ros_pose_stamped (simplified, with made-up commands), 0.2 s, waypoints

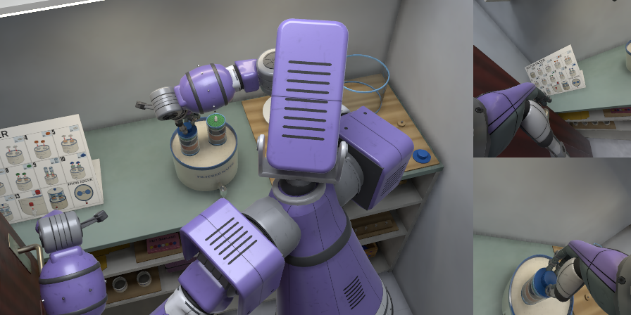R 550 -86 234, 0 0 -100, 43 -90 0, 22, tips 11 28 124, 25 65 125, 5 65 124, -10 43 56. L 392 376 312, 0 0 -100, -100 0 0, 96, tips 15 12 123, 21 -106 124, 4 -106 125, -13 -107 122. Base. Camera -299 445 1307, 48 -40 -78, -67 -74 -3
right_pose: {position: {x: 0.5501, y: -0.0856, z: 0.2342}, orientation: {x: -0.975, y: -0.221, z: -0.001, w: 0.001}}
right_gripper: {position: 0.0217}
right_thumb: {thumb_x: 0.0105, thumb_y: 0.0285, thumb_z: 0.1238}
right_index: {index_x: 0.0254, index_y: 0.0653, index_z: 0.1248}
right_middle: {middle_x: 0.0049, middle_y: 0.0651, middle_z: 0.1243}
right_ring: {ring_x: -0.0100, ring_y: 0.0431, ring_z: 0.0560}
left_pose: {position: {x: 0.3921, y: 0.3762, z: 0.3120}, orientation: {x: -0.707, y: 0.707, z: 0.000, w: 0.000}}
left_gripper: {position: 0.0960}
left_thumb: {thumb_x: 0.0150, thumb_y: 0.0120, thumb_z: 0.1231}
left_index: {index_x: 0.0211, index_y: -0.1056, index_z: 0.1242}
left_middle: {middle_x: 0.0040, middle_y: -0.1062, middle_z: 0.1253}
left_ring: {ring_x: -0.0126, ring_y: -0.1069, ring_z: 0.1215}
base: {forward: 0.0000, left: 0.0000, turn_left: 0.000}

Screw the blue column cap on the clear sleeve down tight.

right_pose: {position: {x: 0.5509, y: -0.0865, z: 0.2336}, orientation: {x: -0.993, y: -0.121, z: 0.002, w: -0.001}}
right_gripper: {position: 0.0067}
right_thumb: {thumb_x: 0.0240, thumb_y: 0.0669, thumb_z: 0.1060}
right_index: {index_x: 0.0209, index_y: 0.0471, index_z: 0.1184}
right_middle: {middle_x: 0.0051, middle_y: 0.0489, middle_z: 0.1170}
right_ring: {ring_x: -0.0100, ring_y: 0.0431, ring_z: 0.0572}
left_pose: {position: {x: 0.3922, y: 0.3760, z: 0.3116}, orientation: {x: -0.707, y: 0.707, z: 0.000, w: 0.000}}
base: {forward: 0.0000, left: 0.0000, turn_left: 0.001}
